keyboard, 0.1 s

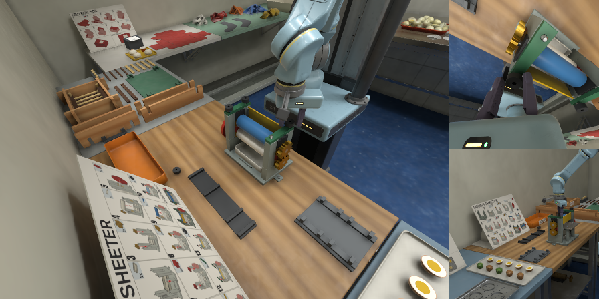R 140 340 443, 1 100 0, -99 1 13, 34. Base. Camera 539, -4 70 71, 100 6 0

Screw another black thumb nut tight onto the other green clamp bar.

> d1 s3 q13 x1
